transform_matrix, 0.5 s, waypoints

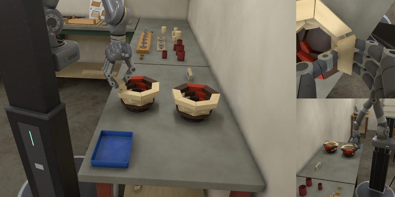R 85 -324 156, 0 0 -100, -66 75 0, 28, tips 0 -27 175, 30 24 178, 0 24 178, -30 24 178. Base. Camera -795 -729 610, 83 25 -49, 31 -95 3
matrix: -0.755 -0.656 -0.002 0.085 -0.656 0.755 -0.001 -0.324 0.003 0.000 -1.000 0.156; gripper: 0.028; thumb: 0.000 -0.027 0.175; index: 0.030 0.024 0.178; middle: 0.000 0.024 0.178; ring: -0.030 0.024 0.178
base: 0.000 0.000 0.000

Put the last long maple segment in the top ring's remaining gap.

matrix: -0.754 -0.657 -0.006 0.085 -0.657 0.754 0.004 -0.326 0.002 0.007 -1.000 0.135; gripper: 0.013; thumb: 0.000 -0.001 0.164; index: 0.030 0.011 0.173; middle: 0.000 0.010 0.173; ring: -0.030 0.011 0.173
